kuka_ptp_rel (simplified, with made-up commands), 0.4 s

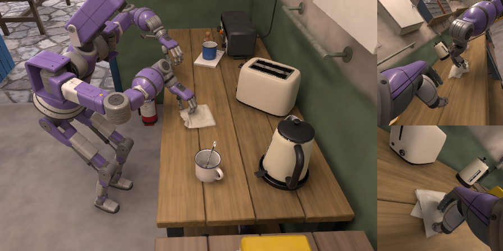R joints 115 15 -84 100 43 -95 89, 561 34 898, 6 -1 -100, 99 -14 6, 37, tips 15 21 124, 21 73 125, 4 73 125, -12 73 122. L joints 110 101 -66 142 85 -40 19, 420 241 1007, 30 -17 -94, -82 47 -34, 36, tips 15 -21 124, 21 -72 125, 4 -72 125, -12 -72 122. Torso joints 340. Camera 905 -933 1691, -25 71 -66, 95 32 -2

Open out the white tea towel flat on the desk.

R: PTP_REL {A1 -0.72, A2 -0.39, A3 -0.49, A4 -0.36, A5 -0.90, A6 -0.07, A7 0.83}
R: GRIP(36.9)
L: PTP_REL {A1 -0.01, A2 0.03, A3 -0.02, A4 -0.03, A5 0.05, A6 0.04, A7 -0.08}
L: GRIP(36.1)
